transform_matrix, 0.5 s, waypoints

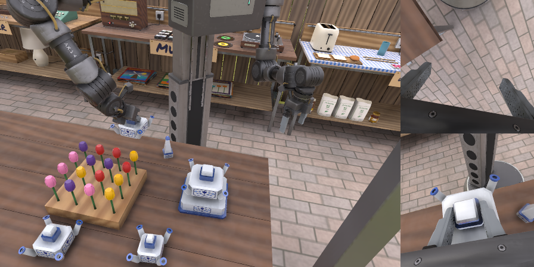R 84 -408 154, -45 53 -72, 76 65 0, 40. L 440 125 154, 0 0 -100, 0 100 0, 110. Camera 882 -688 691, -64 50 -59, 57 82 7
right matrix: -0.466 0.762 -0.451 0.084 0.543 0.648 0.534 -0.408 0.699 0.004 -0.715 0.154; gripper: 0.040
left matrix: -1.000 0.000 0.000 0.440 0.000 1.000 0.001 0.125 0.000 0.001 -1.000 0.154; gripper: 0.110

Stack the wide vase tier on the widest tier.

right matrix: -0.517 0.727 -0.451 0.157 0.451 0.679 0.579 -0.397 0.728 0.096 -0.679 0.226; gripper: 0.030
left matrix: -1.000 -0.001 0.000 0.440 -0.001 1.000 0.000 0.125 0.000 0.000 -1.000 0.154
